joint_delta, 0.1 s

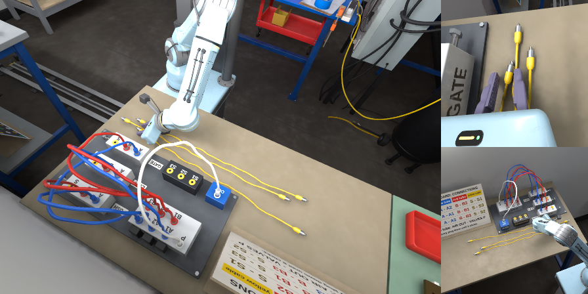R joints -60 37 -36 116 -54 66 -65, 464 93 21, 14 -79 -60, -98 -17 0, 26. Torso joints 413. Camera 833 500 665, -54 -17 -82, -43 90 9

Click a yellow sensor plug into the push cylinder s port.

R505506503503502488509500
